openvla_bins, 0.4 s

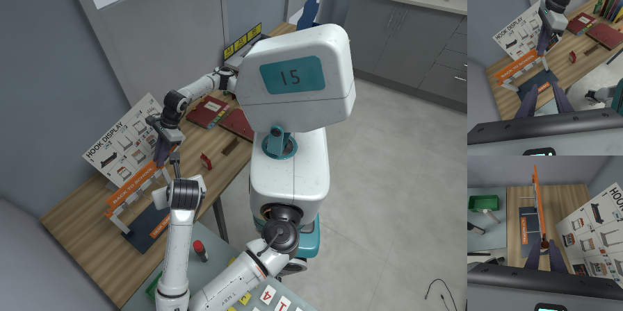R -290 21 970, -37 78 50, -62 -61 49, 20. L -182 104 774, -30 9 95, 89 -32 31, 38. Base. Camera 1012, -5 -61 -79

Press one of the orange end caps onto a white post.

128 131 132 128 128 128 1 128 128 128 128 128 128 76 128 128 128
